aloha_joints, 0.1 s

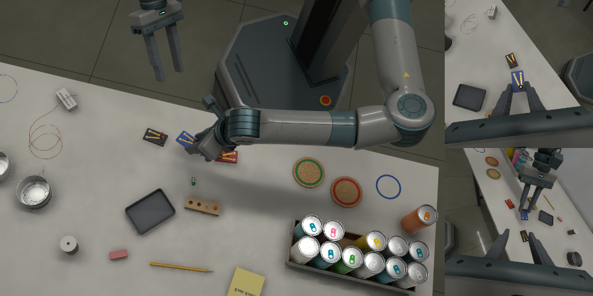R joints 99 0 -99 75 -63 46 -51, 626 272 176, 0 65 -76, 89 35 30, 53. L joints 107 72 -115 99 106 -58 -36, 615 440 80, 27 -33 -91, -83 -55 -5, 34. Torso joints 622. Camera 856 904 1305, -23 -32 -92, -92 37 10
[1.871, 1.257, -2.010, 1.734, 1.846, -1.010, -0.626, 0.26, 1.736, 0.008, -1.723, 1.307, -1.107, 0.800, -0.888, 0.41, 0.622]

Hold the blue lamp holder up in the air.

[1.839, 1.243, -1.965, 1.664, 1.950, -1.067, -0.919, 0.00, 1.669, -0.022, -1.736, 1.297, -1.118, 0.645, -0.734, 0.38, 0.622]
